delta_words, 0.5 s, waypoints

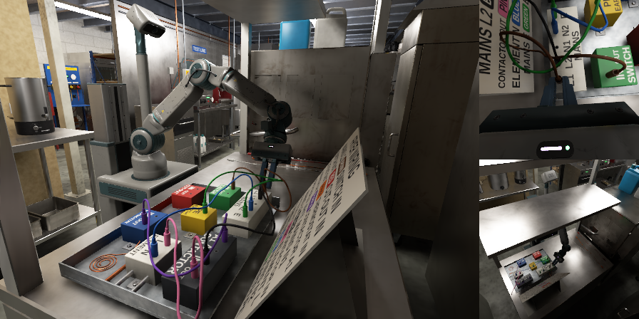R 77 269 688, -22 81 -54, -92 1 39, 11. Base. Camera 356, 0 28 96, 100 -1 0

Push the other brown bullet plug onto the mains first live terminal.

R down 16 near 1 tipaway 0 close 11 B500500500
